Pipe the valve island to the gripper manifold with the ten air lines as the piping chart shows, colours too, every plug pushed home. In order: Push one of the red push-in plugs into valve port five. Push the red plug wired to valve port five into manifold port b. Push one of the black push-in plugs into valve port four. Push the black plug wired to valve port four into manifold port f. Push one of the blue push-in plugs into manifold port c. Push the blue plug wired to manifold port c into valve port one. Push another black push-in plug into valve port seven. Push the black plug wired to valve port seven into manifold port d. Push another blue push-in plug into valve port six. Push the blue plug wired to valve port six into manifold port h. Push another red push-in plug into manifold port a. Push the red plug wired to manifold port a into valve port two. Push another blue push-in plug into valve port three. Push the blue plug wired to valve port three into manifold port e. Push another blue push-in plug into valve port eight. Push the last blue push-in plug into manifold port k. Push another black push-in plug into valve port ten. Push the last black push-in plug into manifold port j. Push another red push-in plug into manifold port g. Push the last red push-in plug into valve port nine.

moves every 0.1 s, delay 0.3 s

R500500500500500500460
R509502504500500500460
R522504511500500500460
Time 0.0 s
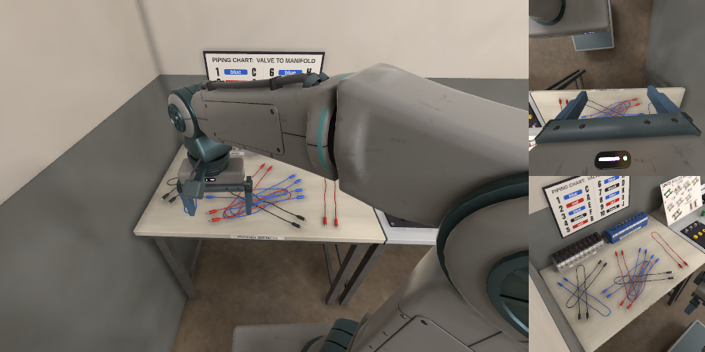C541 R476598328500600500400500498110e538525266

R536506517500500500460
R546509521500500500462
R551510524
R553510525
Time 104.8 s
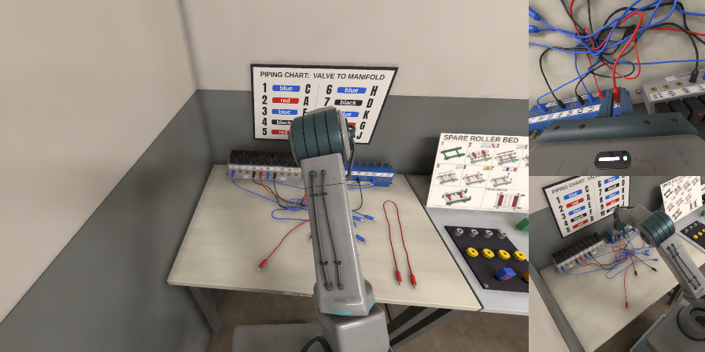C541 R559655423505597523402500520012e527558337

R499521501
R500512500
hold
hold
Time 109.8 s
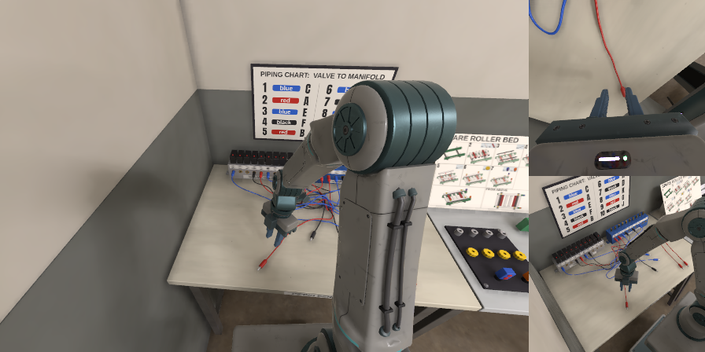C541 R506662349485598487565500424030e534534307

R495502493
hold
hold
hold
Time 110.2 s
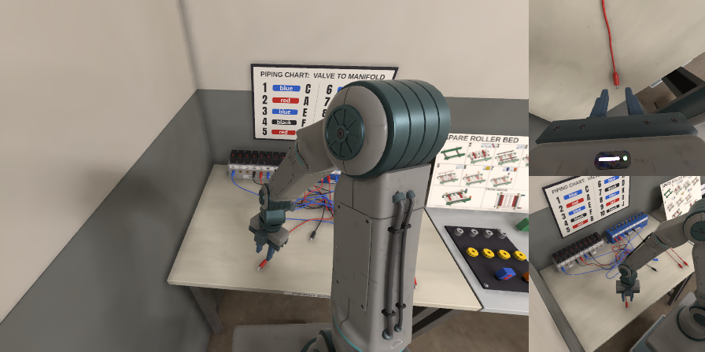C541 R500664339487598485576500435030e532533305

hold
R500512501500498500500e495505511
R499524501500497500500
R498527501499497500500
R500524500500498500500
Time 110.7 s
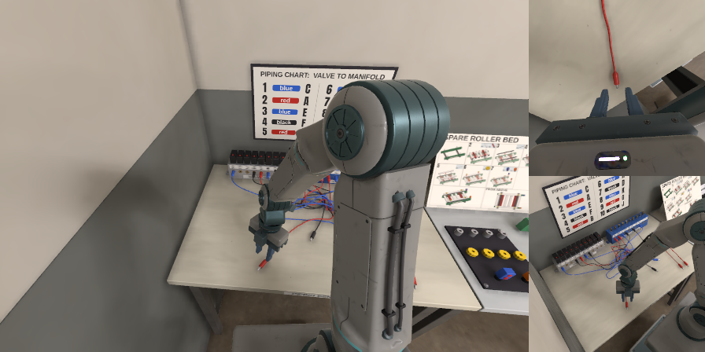C541 R500665340487598485576500434030e531534305

R500520500
R500515500
R500509500
hold
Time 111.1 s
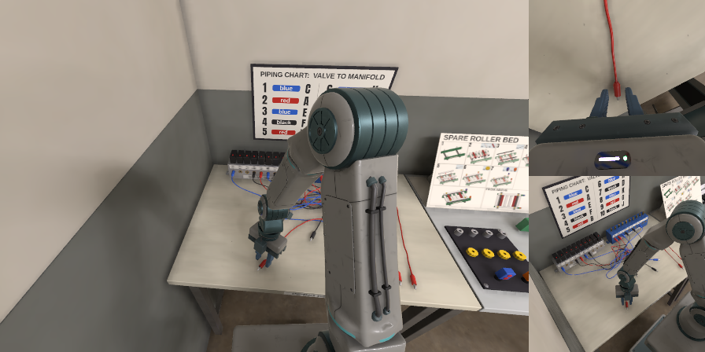C541 R499676340488598484578500437030e529539315

R500501500
hold
R500501500500500500470
hold
hold
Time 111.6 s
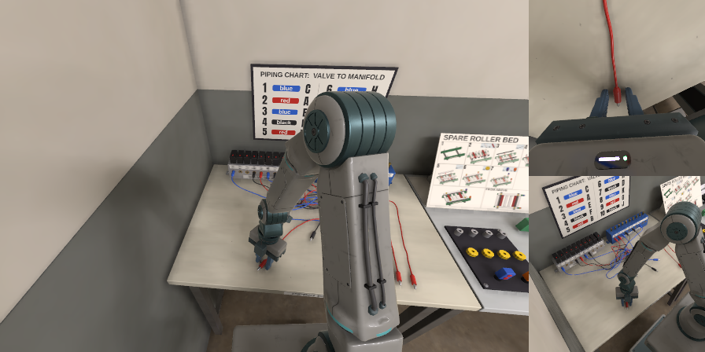C541 R499680340488598485578500437030e528542319

hold
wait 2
R499485503500502500500
R497469508500505500500
R494459518500515500500
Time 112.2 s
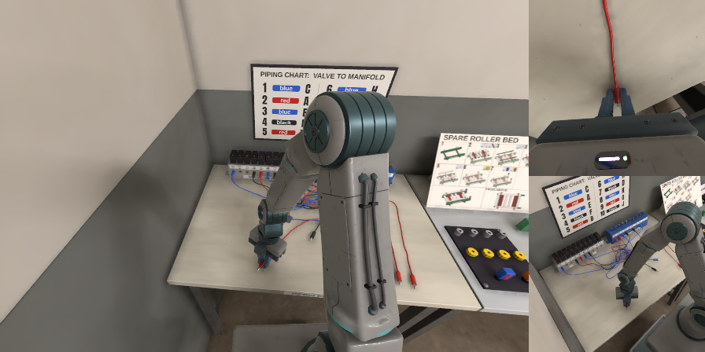C541 R499679340488598485578500437012e528542319

R490458530499525500500
R486464540499531500500
R485473544500534500500
R485481545500534500500
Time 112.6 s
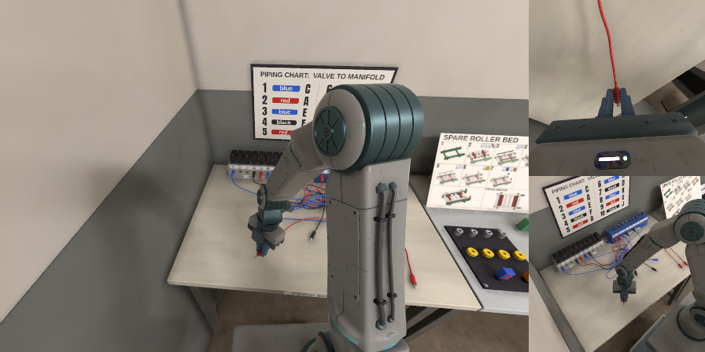C541 R497666346485598487567500425012e530536310

R486485544500534500500
R486488543501534500500
R487490543501534500500e482508509
R487492542501534500500
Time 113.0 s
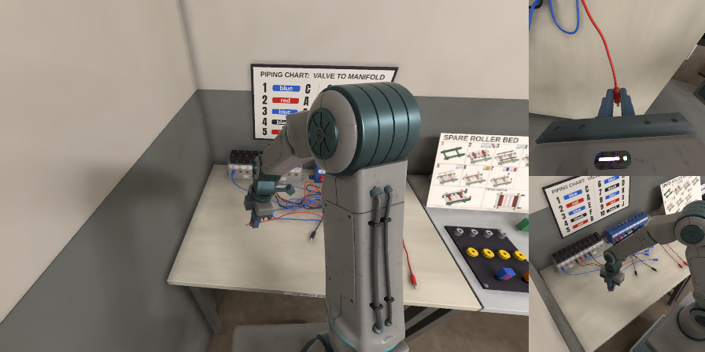C541 R491655365481598495522499403012e527535308

R487493542500534500500
R488494542500534500500
R489496542501534500500
R488497542501534500500
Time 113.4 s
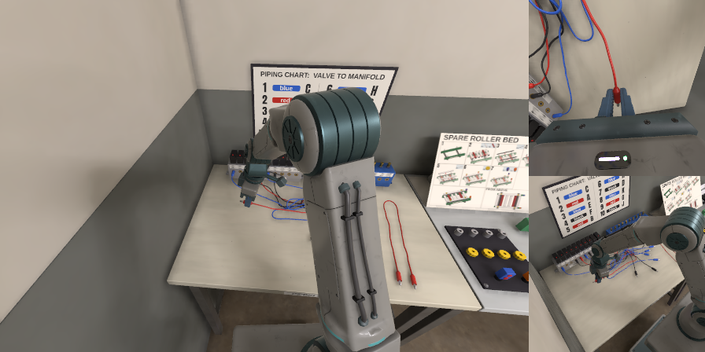C541 R485650383481598505471500404012e520539312

R488498543501535500500
R488500545500535500500
R488501546500534500500
R488504549501534500500
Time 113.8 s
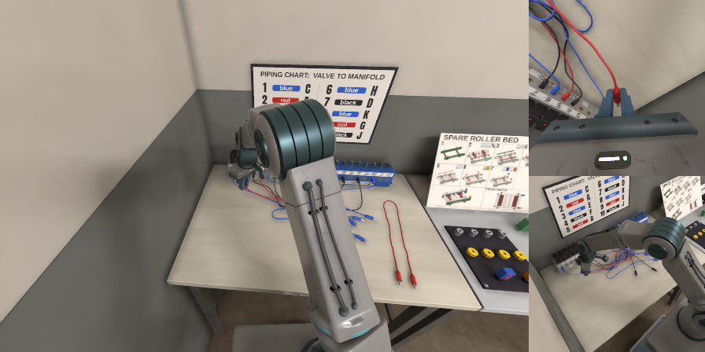C541 R480649402487598514427500431012e511546319

R487509550501534500500
R489519544501531500500
R492529536501525501500
R496533522501515501500
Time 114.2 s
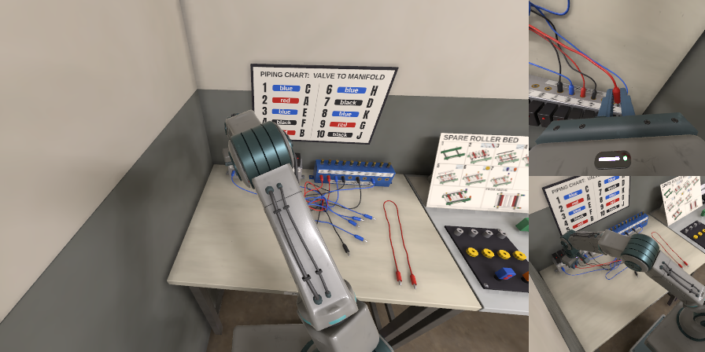C541 R475650423496598518403500477012e499560329

R499533510501506500500
R500527503501502500500
R500521501
R500512501
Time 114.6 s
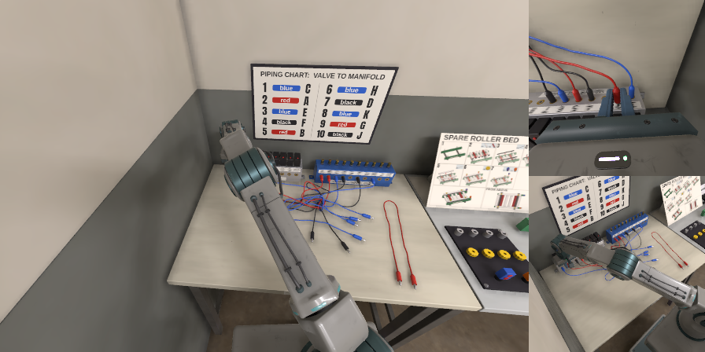C541 R472663435502598519400500507012e493582340

hold
hold
hold
hold
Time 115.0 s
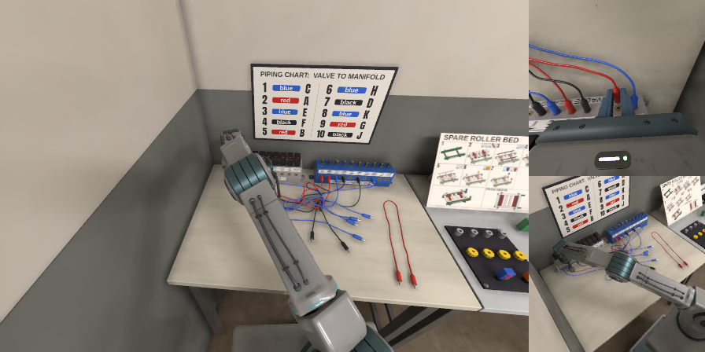C541 R472670436502598520400500508012e492587343

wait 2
R501500505
R501500511
R501500512
R501500511500500501500
R501500511
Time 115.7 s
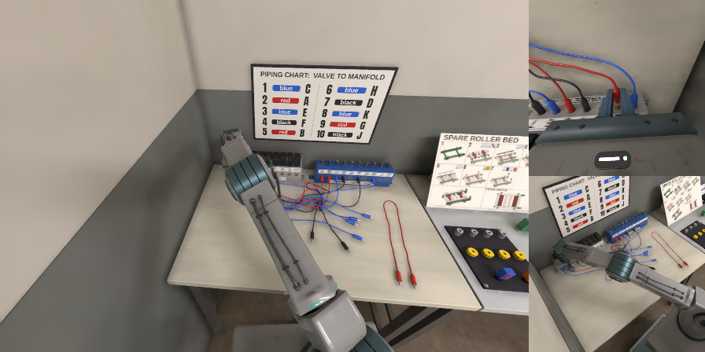C541 R473670437502598520400500508012e492587343

R501500510
R500500510
R501500508
R501500502
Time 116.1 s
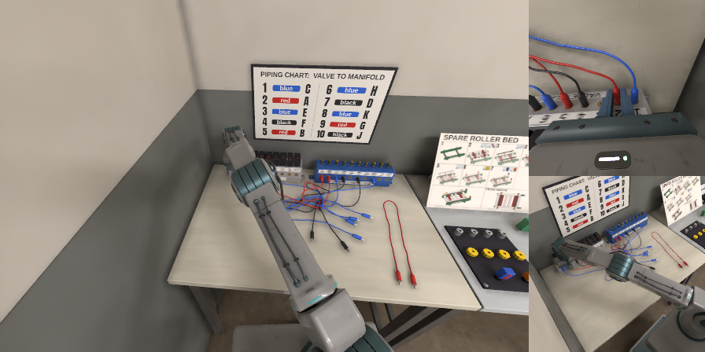C541 R473670441501598518400500508012e495593347

R500500499
R500500498
hold
R500500498
